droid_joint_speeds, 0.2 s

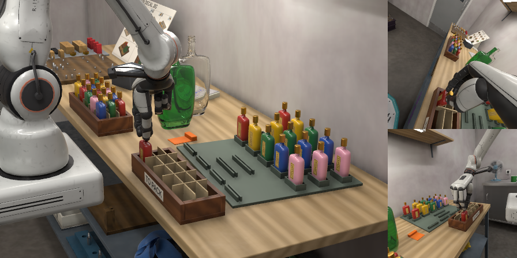R joints -6 2 143 52 47 -135, 396 173 132, 1 2 -100, 25 97 2, 5, tips 21 51 176, 34 79 178, 9 77 177, -14 61 79, -31 59 72. Torso joints 538. Base. Camera -211 -1328 742, 42 84 -35, 89 -45 0

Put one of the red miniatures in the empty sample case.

[-0.01, 0.05, 0.01, 0.08, -0.03, -0.07, 1.00, 0.000, 0.000, 0.000, 0.000, 0.000, 0.000, 0.000, 0.000, 0.000, 0.000, 0.000, 0.000, 0.000, 0.000, 0.000, 0.000, 0.000, 0.000, 0.00]
